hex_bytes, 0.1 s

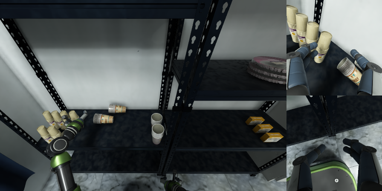R 172 845 215, 12 84 52, 98 -3 -18, 44, tips 0 -31 145, 12 30 146, -12 31 146. L -431 549 476, -42 33 85, 81 -29 51, 85, tips 0 52 146, 12 -50 147, -12 -51 146. Base. Head 0 38. Camera 1277, 0 62 79, 100 0 0

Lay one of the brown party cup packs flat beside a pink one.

800800800800800800A5E8008008008008008008008008007B882A81483C78B756522800800800800800800800800800800800800800800
